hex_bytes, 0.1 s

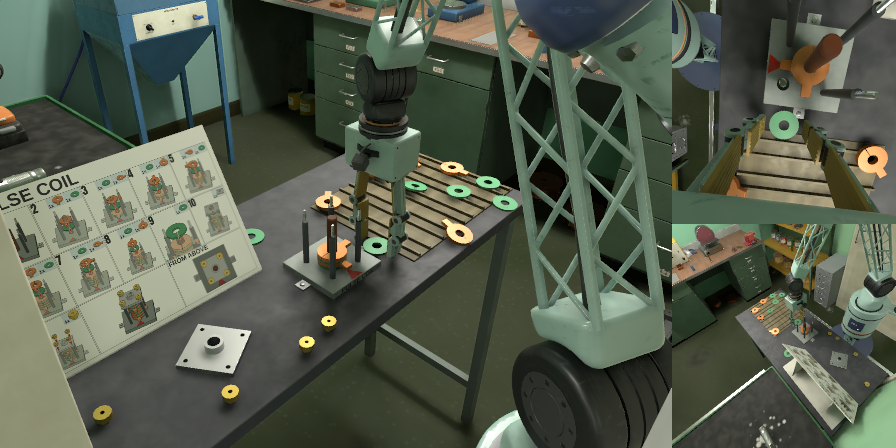R 86 667 952, 0 100 0, -72 0 69, 74. Base. Camera 693, 0 55 83, 100 0 0

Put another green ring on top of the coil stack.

8017FF804800800800BD6800800800
